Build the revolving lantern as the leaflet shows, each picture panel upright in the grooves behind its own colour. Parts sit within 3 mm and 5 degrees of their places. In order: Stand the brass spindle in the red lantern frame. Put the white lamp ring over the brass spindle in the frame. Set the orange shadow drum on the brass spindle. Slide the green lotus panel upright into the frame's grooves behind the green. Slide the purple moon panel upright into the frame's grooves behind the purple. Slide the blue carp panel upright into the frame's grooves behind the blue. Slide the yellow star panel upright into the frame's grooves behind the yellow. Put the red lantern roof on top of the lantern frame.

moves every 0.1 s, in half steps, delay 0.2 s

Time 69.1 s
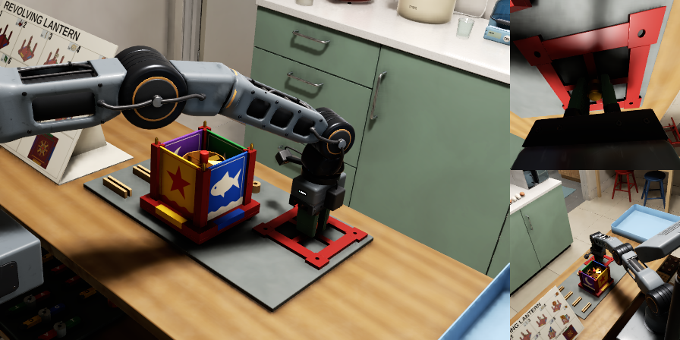C529 R543659494500600500566500575022e470584459

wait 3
R500486500
R500470500
R500442500
R500420500
R502402500
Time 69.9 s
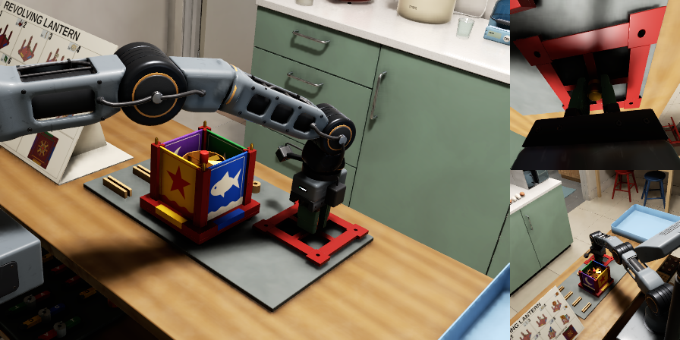C529 R543656494500600501566500575021e470582459

R498396500
R488394501
R474396504
R451406508
R431424510
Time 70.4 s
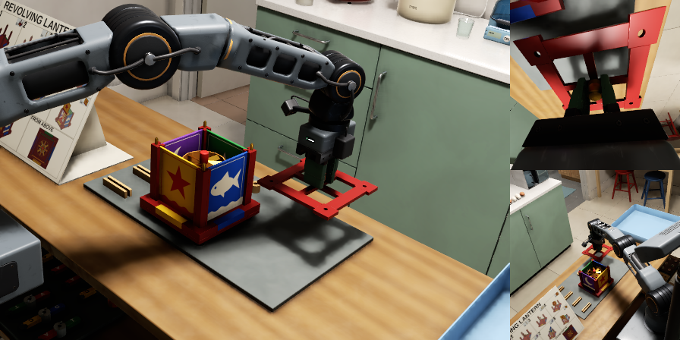C529 R542631494500600501566500575021e467567458

R413448513
R400468516
R394484515
R392494515
R394502515
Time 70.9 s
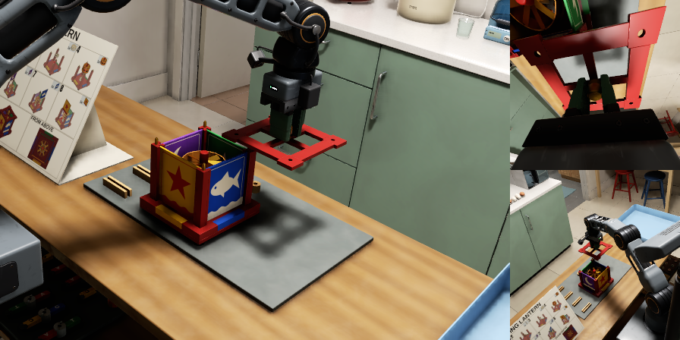C529 R522613497500600501566499575021e452542456

R399508514
R417514511
R437520509
R463522507
R486520503
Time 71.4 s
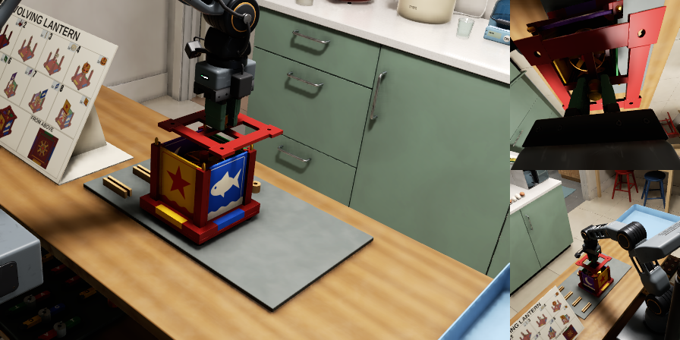C529 R495614501500600501566500575021e435528454

R498512500
hold
R500500500
hold
hold
R500504500
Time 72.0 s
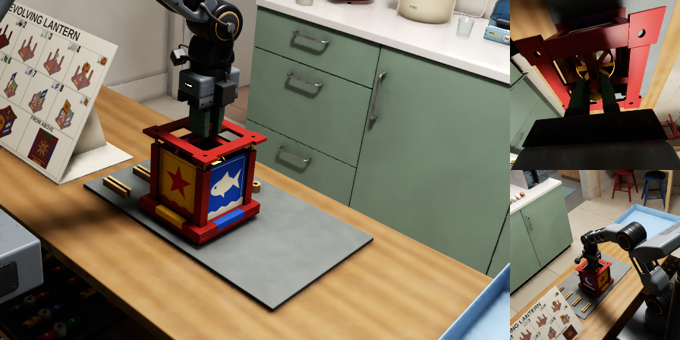C529 R490618502499600501566500575021e434528455

R500510500500498500500
R500516500
R500518498
R500518498
R500516500
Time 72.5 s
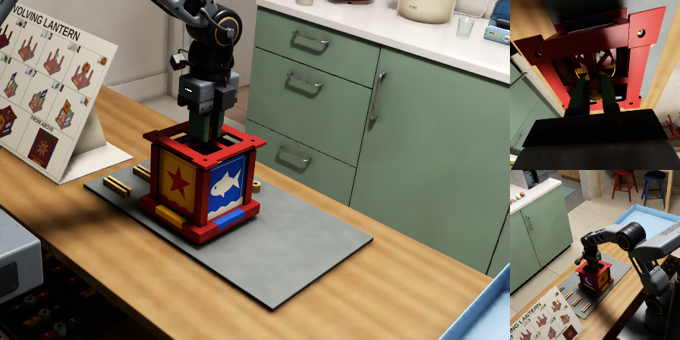C529 R490621502500600500566500576021e435528455

R500508500
hold
hold
R500502500500500500517
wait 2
R500502500
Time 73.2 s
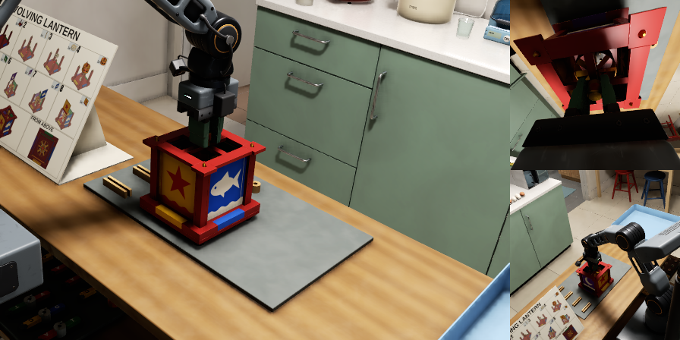C529 R490623502499600501565500576021e436529456

hold
hold
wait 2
R500486500
R500470500
R498446500
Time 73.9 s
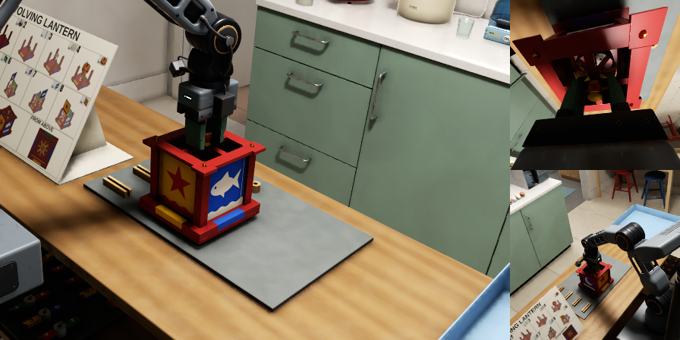C529 R490624502499600501565500576038e436529456

R494426496500500500540
R478420480500500500540
R461426467500500500540
R451446458500500500540
R451464460498500500540
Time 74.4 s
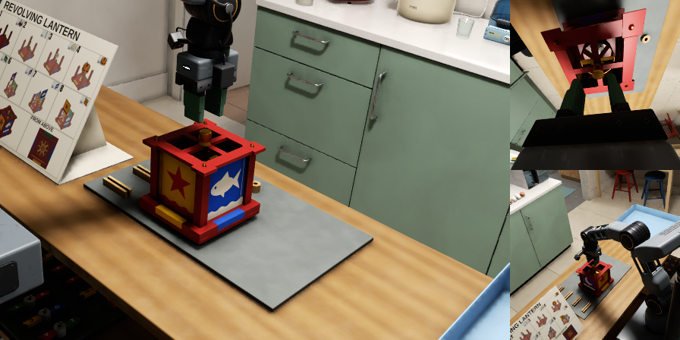C529 R488608500500600501565499576038e429524450

R462478469498500502540
R476488480500500502533
R491496491
hold
R500500500
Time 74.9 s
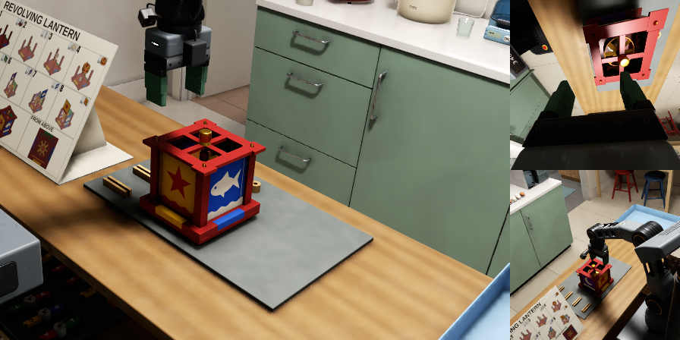C529 R477599491500600501565500576079e417517441

hold
hold
hold
hold
hold
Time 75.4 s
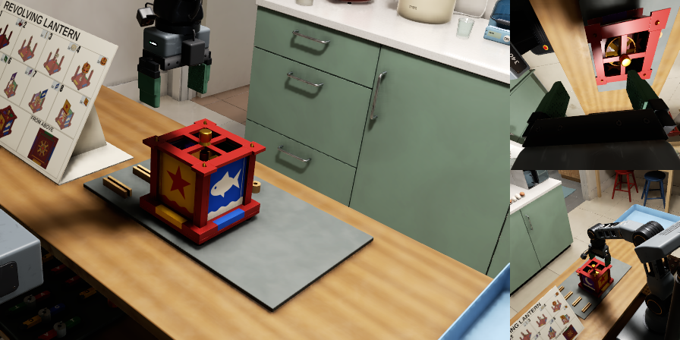C529 R477599491499600501565500576094e417517441

hold
hold
hold
hold
hold
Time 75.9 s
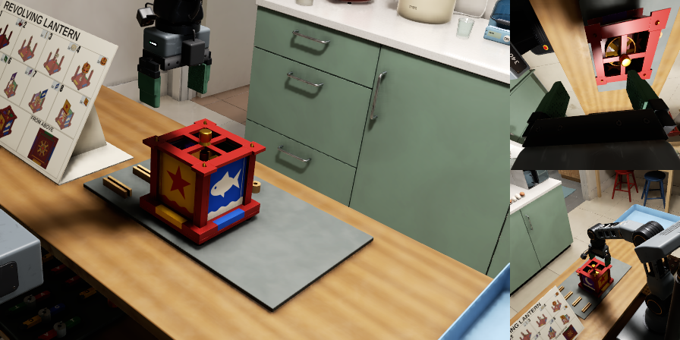C529 R477599491499600501565500576094e417517441

done
